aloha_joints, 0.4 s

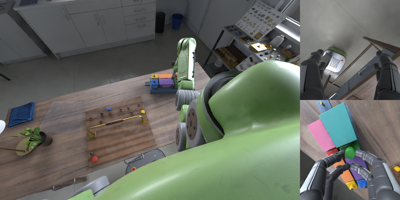R joints 36 3 64 41 130 138 -38, 476 -469 139, 3 4 -100, -66 76 1, 20, tips 18 -17 147, 18 19 146, -18 7 142, -18 -7 143. L joints 93 -20 75 55 125 142 -121, 64 597 125, 0 0 -100, 89 45 0, 126, tips 18 74 147, 18 -74 147, -18 -74 147, -18 74 147. Torso joints 805. Base. Head -30 60. Camera 90 -33 775, 43 -25 -87, -50 -87 0
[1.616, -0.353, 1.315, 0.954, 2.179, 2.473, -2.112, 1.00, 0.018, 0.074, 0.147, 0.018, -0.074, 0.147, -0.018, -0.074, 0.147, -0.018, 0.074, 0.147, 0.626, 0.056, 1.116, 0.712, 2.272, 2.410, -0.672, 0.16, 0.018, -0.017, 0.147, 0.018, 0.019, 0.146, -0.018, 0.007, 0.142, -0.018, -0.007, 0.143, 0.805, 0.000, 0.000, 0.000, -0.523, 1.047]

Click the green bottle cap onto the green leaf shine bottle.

[1.616, -0.353, 1.315, 0.954, 2.179, 2.473, -2.112, 1.00, 0.018, 0.074, 0.147, 0.018, -0.074, 0.147, -0.018, -0.074, 0.147, -0.018, 0.074, 0.147, 0.627, 0.056, 1.097, 0.720, 2.285, 2.392, -0.659, 0.04, 0.018, -0.007, 0.143, 0.018, 0.005, 0.141, -0.018, 0.005, 0.142, -0.018, -0.006, 0.142, 0.805, 0.000, 0.000, 0.000, -0.523, 1.046]
